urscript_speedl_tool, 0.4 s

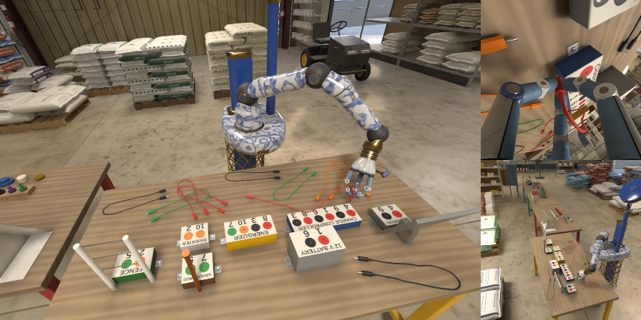R 415 648 611, -37 80 -48, -46 -61 -65, 10, tips 0 -14 145, 10 5 144, -12 7 145. Base. Camera 714, -3 60 80, 100 6 0

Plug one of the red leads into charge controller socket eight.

speedl(in_tool([-0.026, 0.091, -0.039, 0.17, -0.07, 0.36]), a=5)
rq_move(255)
set_thumb([0.000, 0.006, -0.003])
set_index([-0.007, -0.001, -0.003])
set_middle([0.006, -0.004, -0.004])
set_base([0.000, 0.000, 0.000])
